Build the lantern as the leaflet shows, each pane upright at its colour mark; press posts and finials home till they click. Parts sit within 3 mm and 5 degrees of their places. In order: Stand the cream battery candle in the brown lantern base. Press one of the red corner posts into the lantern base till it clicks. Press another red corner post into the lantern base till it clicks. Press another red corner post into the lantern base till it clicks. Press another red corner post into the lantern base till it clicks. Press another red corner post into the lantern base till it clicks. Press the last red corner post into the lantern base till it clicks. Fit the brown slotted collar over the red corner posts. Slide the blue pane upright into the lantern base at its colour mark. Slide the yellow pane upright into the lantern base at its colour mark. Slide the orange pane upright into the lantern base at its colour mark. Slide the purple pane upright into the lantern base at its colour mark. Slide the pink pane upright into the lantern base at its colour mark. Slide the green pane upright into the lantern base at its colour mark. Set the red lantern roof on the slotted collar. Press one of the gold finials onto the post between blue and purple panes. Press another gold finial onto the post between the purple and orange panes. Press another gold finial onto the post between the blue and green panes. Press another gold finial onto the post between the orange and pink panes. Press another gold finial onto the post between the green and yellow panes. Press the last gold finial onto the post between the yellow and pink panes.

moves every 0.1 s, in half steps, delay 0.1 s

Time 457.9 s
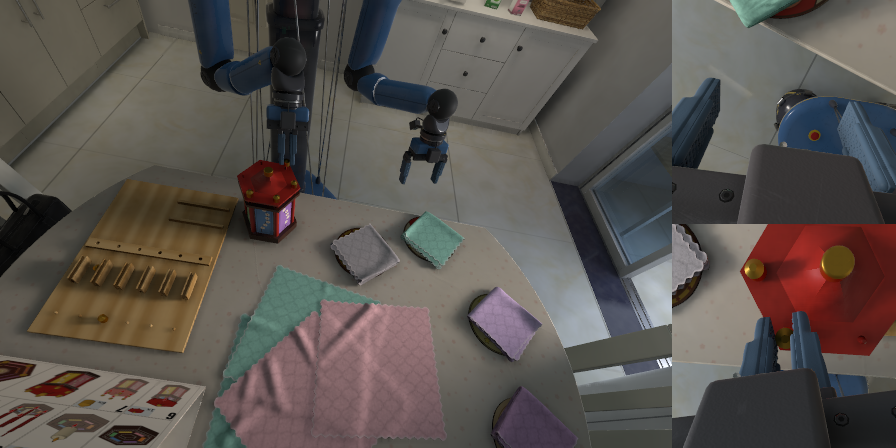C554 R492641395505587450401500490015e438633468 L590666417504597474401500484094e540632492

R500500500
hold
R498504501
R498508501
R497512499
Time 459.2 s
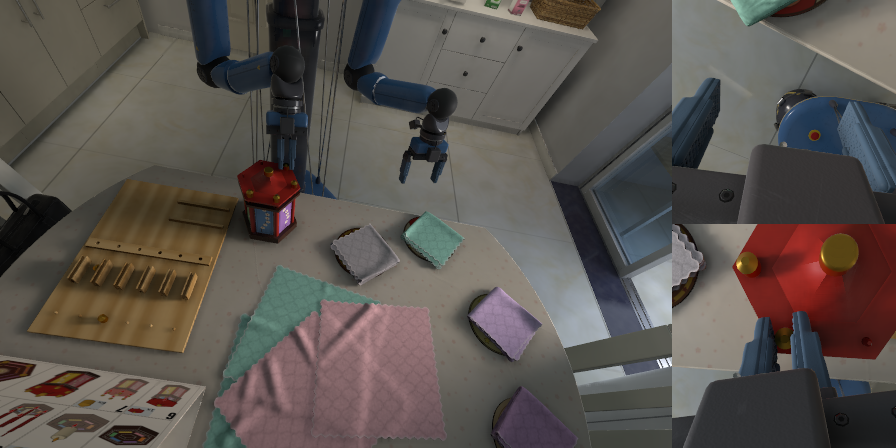C554 R491645395505585448401500490015e434632471 L589666417504597474401500484094e540632493

R499512498
R499500498506498500512
R501496497
hold
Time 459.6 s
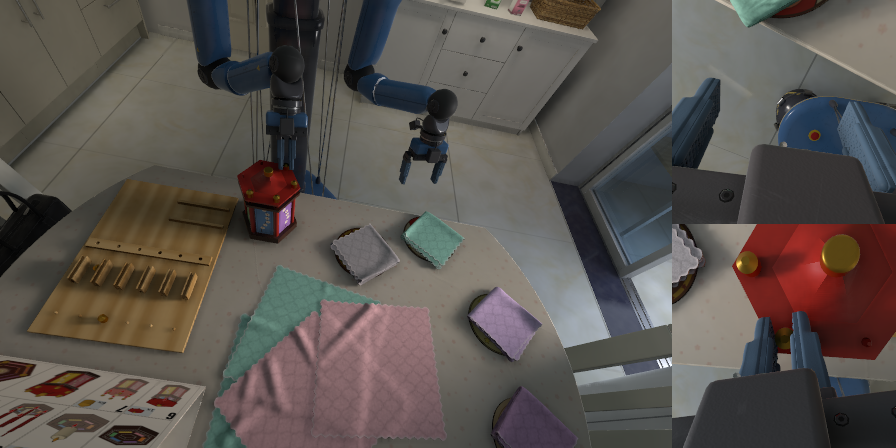C554 R491645395506587450401500489015e435633470 L590667417504597474401500484094e540632493

R500498500500500500500
R499494503
R501476502
R502456499497500499500
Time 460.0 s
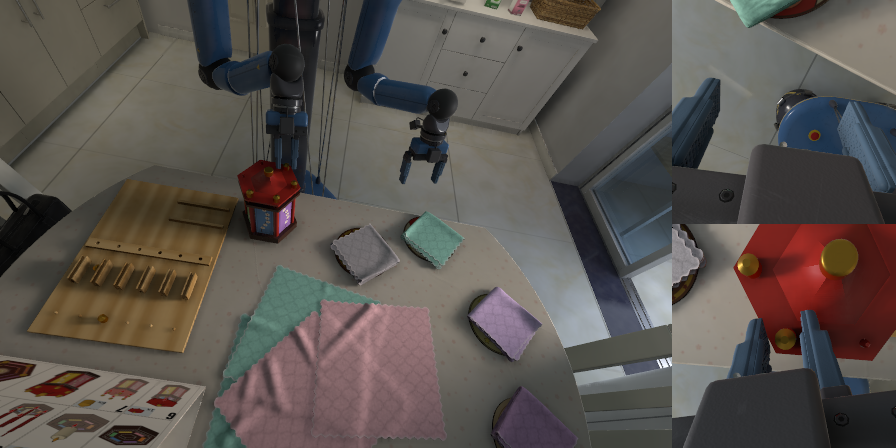C554 R491643395506587450401500489027e437633469 L590666417504597474401500484094e540632492

R501438497495500497500
R499430496494500495500
R494442487497494497500
R486466475500488500496
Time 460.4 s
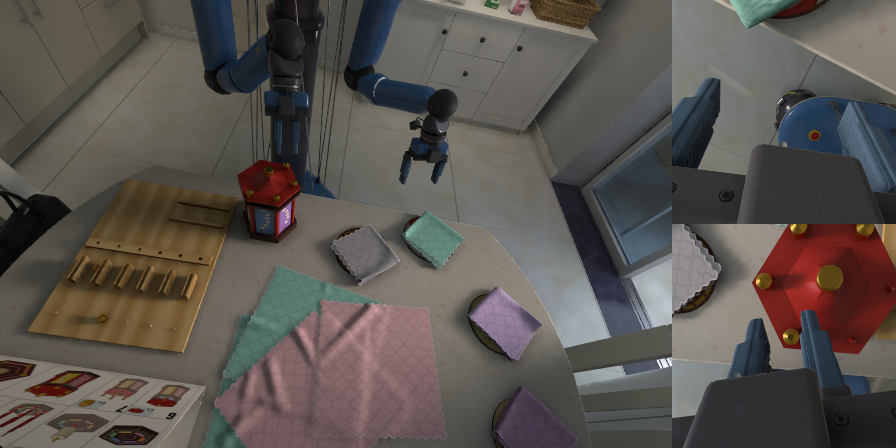C554 R491629394509585448401503487027e442633464 L590666417504597474401500484094e540632492

R473488456504482505500
R467502441509474508500
R462516434512470511500
R457526432512468513500
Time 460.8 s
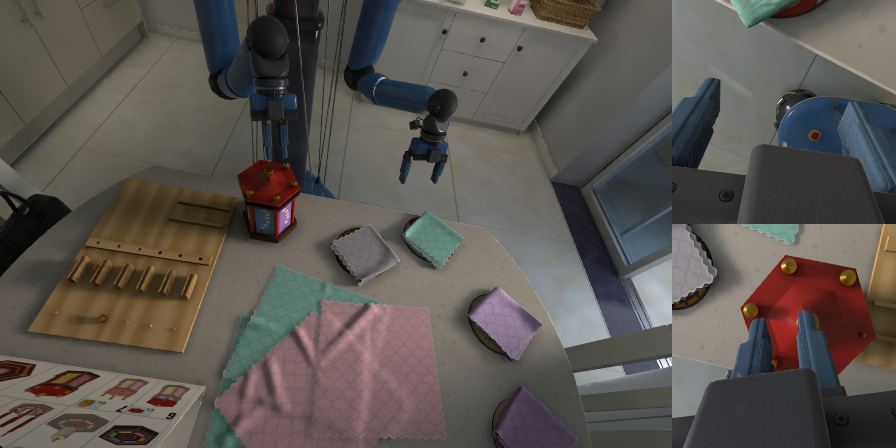C554 R484629382513588455405499469023e446632457 L590666417504597474401500484094e540632493

R457532432512468513500
R457532432512468513500
R456532434512468513500
R456534434512468513500
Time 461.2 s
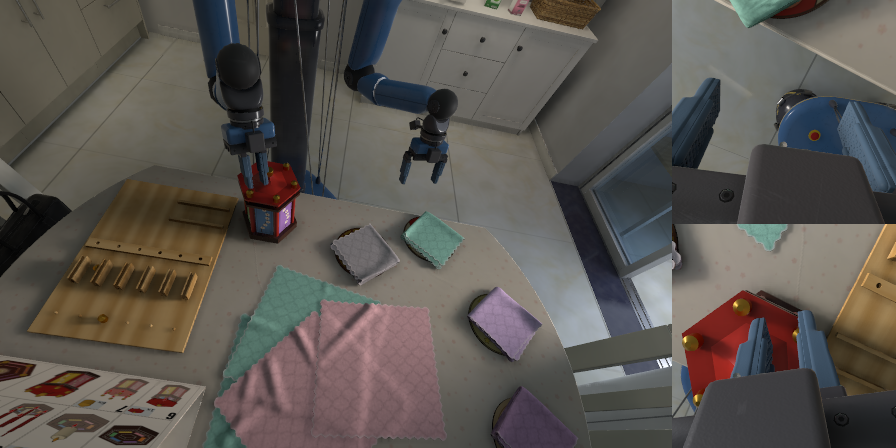C554 R475636366514594468416494446023e447630445 L590666417504597474401500484094e540632493

R458534434512468513500
R458534434514468512500
R455534432514468512500
R455534432512468513500
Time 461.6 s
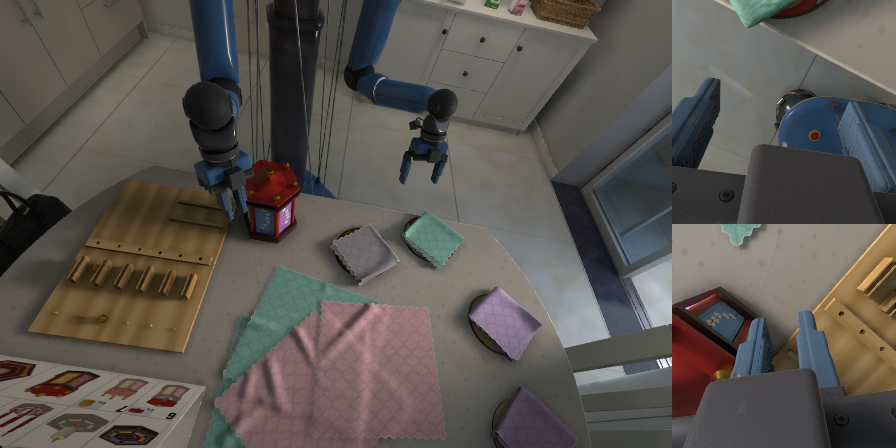C554 R467643353512597480430494428023e447627434 L590666417504597474401500484094e540632493

R456538434512468513500
R456544434512468513500
R457554436511470513500
R460564441510472512500
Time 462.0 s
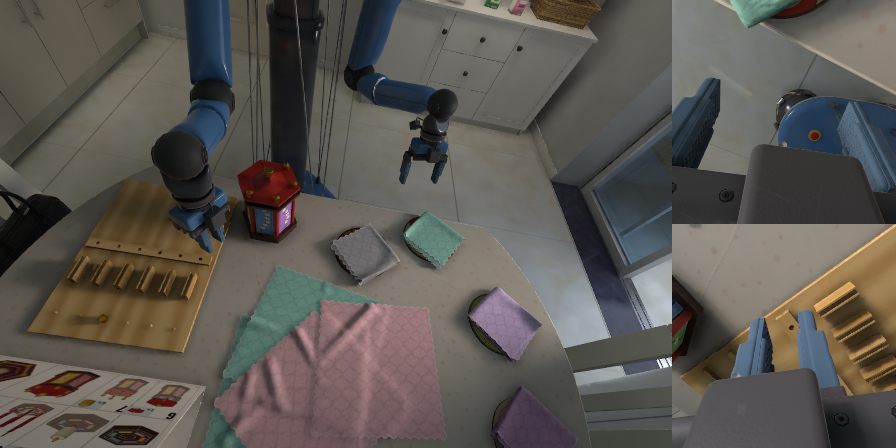C554 R455655336505600494453498412023e445618416 L590666417504597474401500484094e540632493

R470574453507476510500
R476578464504482507500
R487570479504490505500
R496554493
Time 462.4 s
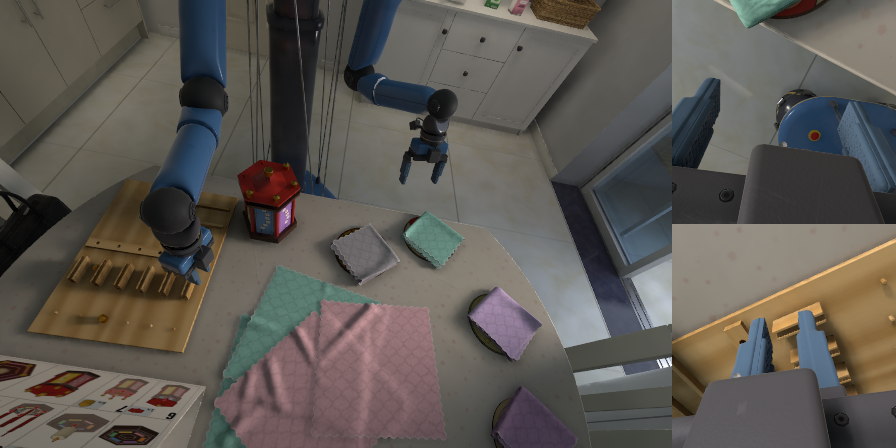C554 R450669328501600500466501406023e445613409 L590666417504597474401500484094e540632493

R501528497
R503508501
hold
hold
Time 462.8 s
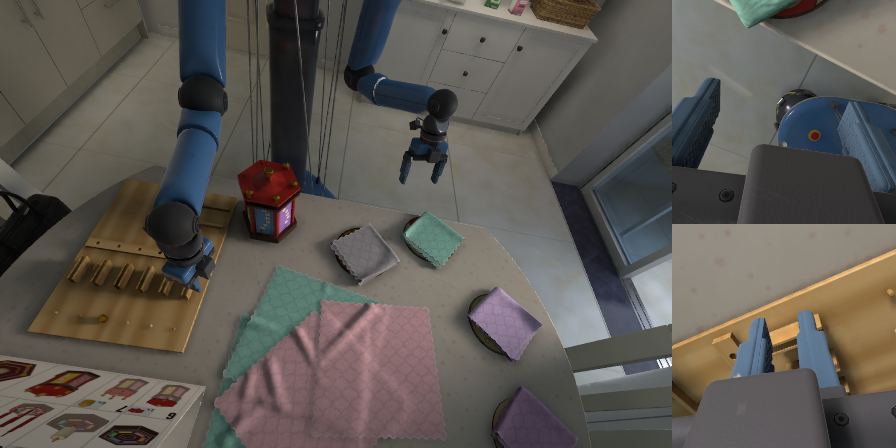C554 R450675328500600501466501406023e445611407 L590666417504597474401500484094e540632493

R500500500
B499497501
B496492503
B494487505
B491481507
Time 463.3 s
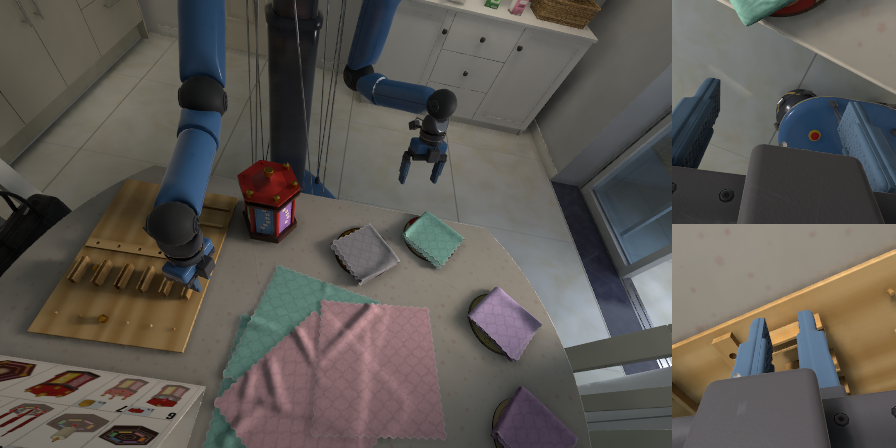C554 R449675328500600500467500406023e442612408 L588667418504597475401500484094e537632494

B489476508
B487471510
B485467512
B484463513
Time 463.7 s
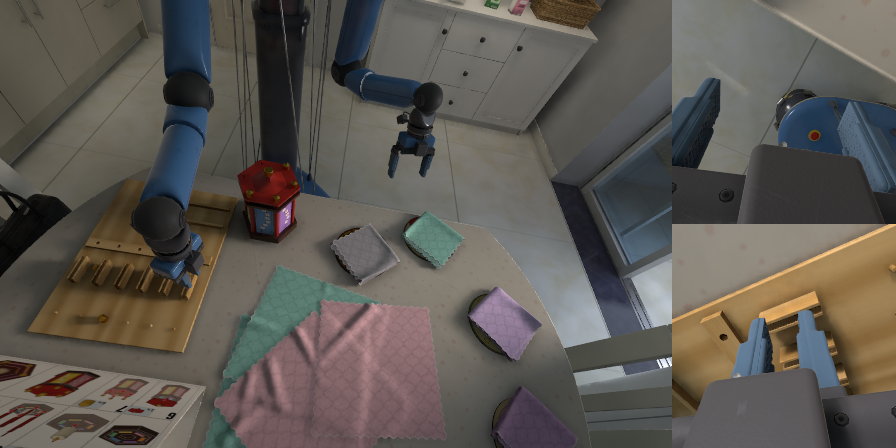C554 R443675330500600500469500405023e435612409 L580667423505597475402500481094e527632497

B482460514
B481457515
B480455517
B479453517
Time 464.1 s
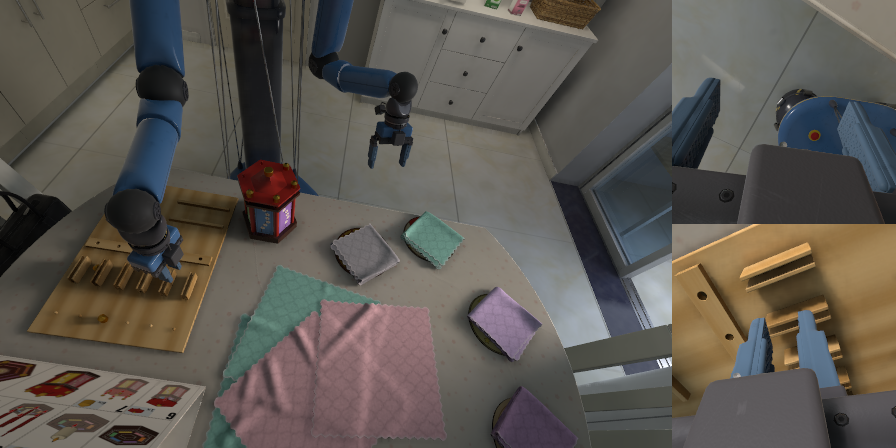C554 R429675333500600500474500404023e416612412 L561667433506597475403500476094e503632505

B478451518
B478450518
B478451518
B478451517
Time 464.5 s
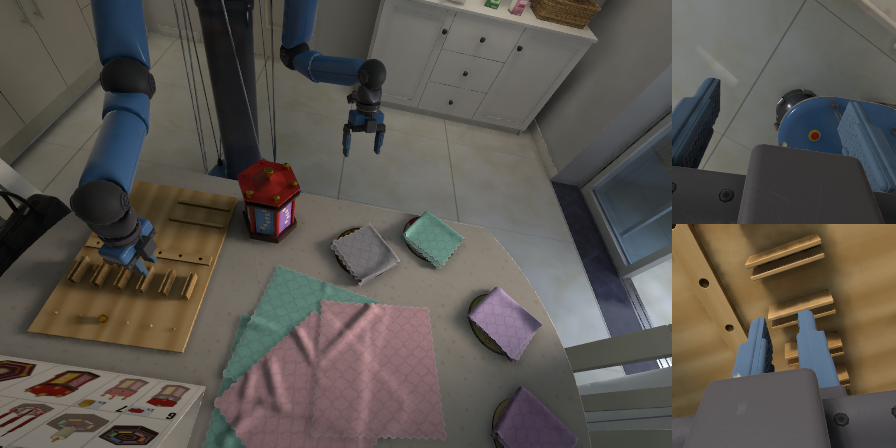C554 R415675336500600500479500402023e397612414 L541666443508597475404500471094e479632512

B479452517
B480454517
B481457516
B482460514
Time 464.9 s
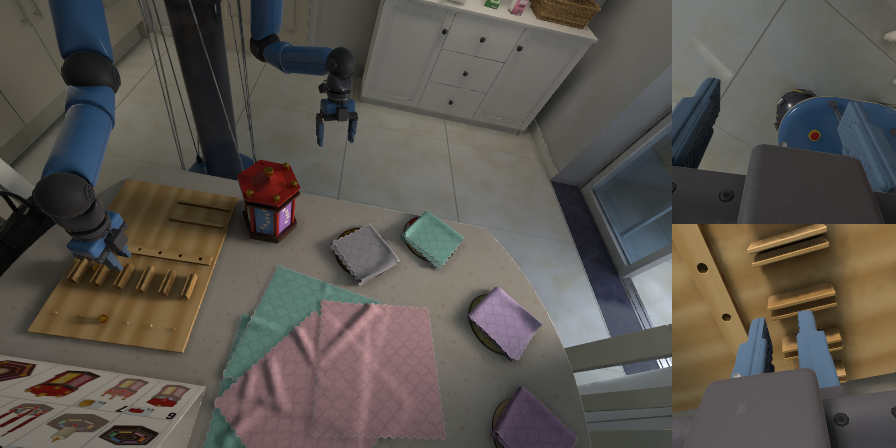C554 R401675338500600500484500401023e379612415 L521666451509597476406500466094e456632517

B483463513
B485467512
B487471511
B489476509
